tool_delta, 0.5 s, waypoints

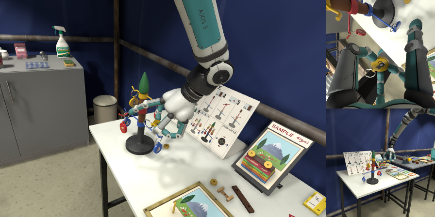R 20 326 512, -48 85 19, 20 32 -93, 36, tips 0 -26 132, 96 -31 142, 15 21 132, -16 21 132, -89 -29 145. Base. Camera 1291, 5 45 89, 99 -11 0

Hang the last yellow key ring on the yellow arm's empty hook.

R514469481524483560486t500508495i503499498m496494496r505494497l500500500 B500500500
